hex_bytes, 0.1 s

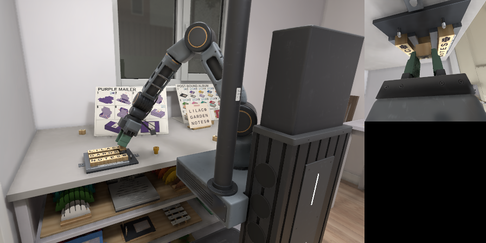R -243 305 785, -44 86 -24, 48 -1 -88, 28. Base. Camera 1119, 1 26 97, 100 -3 0

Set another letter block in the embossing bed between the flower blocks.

8207FF81E800800800C0B800800800
